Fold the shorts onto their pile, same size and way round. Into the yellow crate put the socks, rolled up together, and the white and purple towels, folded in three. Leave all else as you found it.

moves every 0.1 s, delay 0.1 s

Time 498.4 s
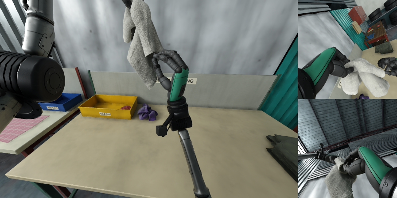C528 R509506328439441553545419462002t515538624i521554624m504557625r488556622l472559609e548604251 L493470351545587518419548468004t522469625i524448626m504452626r487453622l472412610e442512298 E506524

Rt501513495i499493498m500496499
Rt500497501i500502501m500500501
Ri500503501m500501501
Rt500495502
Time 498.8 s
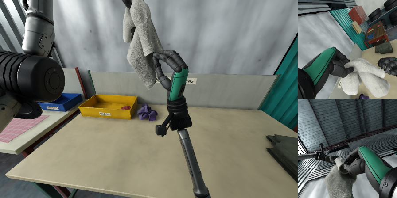C528 R509506328439441553545419461000t515542623i521554625m504555625r488556622l472559609e548604251 L493470351545587518419548468004t522469625i524448626m504452626r487453622l472412610e442512298 E506524

hold
hold
hold
Rt500495500i500505500m500506500r500506500l500505500
R500499500t500489500i500511500m500511500r500508499l499510500
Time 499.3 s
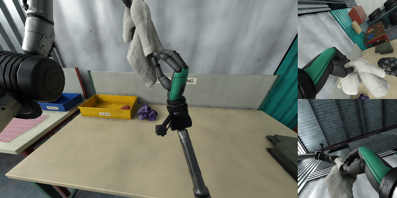C528 R509506328439441553545419461003t515538624i521556625m504556625r488556622l472559609e548604251 L493470351545587518419548468004t522469625i524448626m504452626r487453622l472412610e442512298 E506524

Rt500487500i500513500m500513500r500513500l499512500
Ri500509500l500509500
Rr500506500
hold
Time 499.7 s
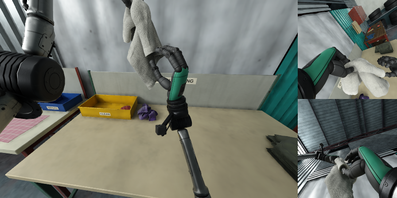C528 R509506328439441553545419461029t515525624i521569625m504569625r488569622l472571609e548604251 L493470351545587518419548468004t522469625i524448626m504452626r487453622l472412610e442512298 E506524

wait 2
R500499500
R500498500
R500498500
R500498500
R500498500
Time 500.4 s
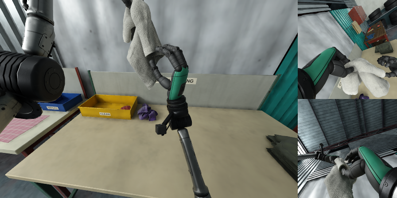C528 R509505329439441553545419461030t515524624i521569625m504569625r487570621l472572609e548604252 L493470351545587518419548468004t522469625i524448626m504452626r487453622l472412610e442512298 E506524

R499497501
R499496501
R499495502
R499495502
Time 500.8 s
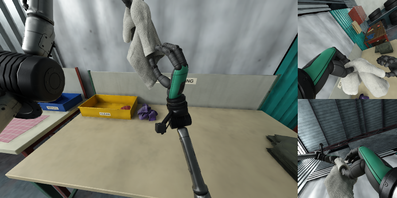C528 R509504329439441553545419461030t515524624i521569625m504569625r487570621l472572609e547604253 L493470351545587518419548468004t522469625i524448626m504452626r487453622l472412610e442512298 E506524

R499493503
R499491503
R499490503
R498490503e503495509
